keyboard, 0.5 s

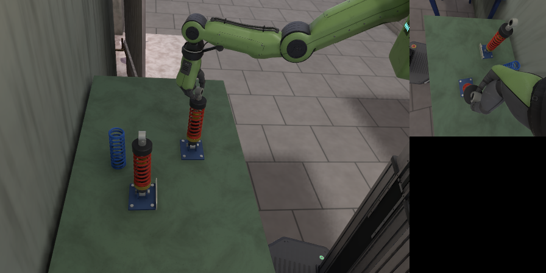R 54 642 950, 36 81 46, -48 59 -65, 13, tips 14 27 124, 15 66 126, 7 44 74, -10 40 65. Base. Camera 916, 8 66 75, 99 -11 0

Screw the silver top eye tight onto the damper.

> a1 w3 i2 e60 l1 x13 thumb 2 7 -3 index 1 -5 -2 middle 0 0 -4 ring 0 0 -4
